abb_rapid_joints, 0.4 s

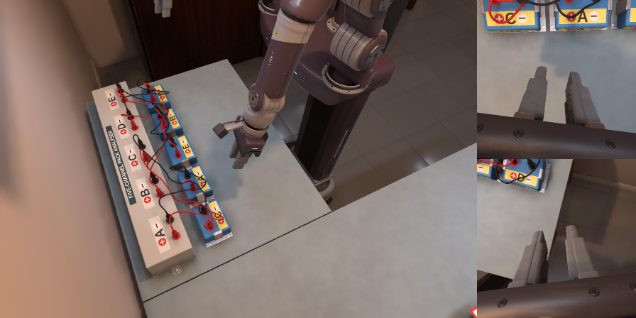R joints 32 7 25 107 -149 -34 -81, 416 -336 260, 31 14 -94, 41 -91 0, 25. L joints 12 14 30 117 -102 -5 -101, 417 242 159, 30 -3 -95, -21 -98 -3, 25. Torso joints 794. Base. Camera 615 655 870, -24 -49 -84, -90 43 0
T_ROB_R: MoveAbsJ [32.1,6.9,24.9,107.2,-148.8,-33.6,-81.2], vmax, fine, tool0;
T_ROB_R: g_MoveTo 25.2;
T_ROB_L: MoveAbsJ [11.7,14.5,30.5,116.9,-102.4,-5.4,-100.8], vmax, fine, tool0;
T_ROB_L: g_MoveTo 25.5;
Set_torso [793.8];
Set_base [0.0,0.0,0.0];

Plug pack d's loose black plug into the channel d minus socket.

T_ROB_R: MoveAbsJ [32.0,6.9,24.9,107.1,-148.9,-33.5,-81.0], vmax, fine, tool0;
T_ROB_L: MoveAbsJ [16.3,8.1,41.3,111.4,-100.4,-9.5,-106.4], vmax, fine, tool0;
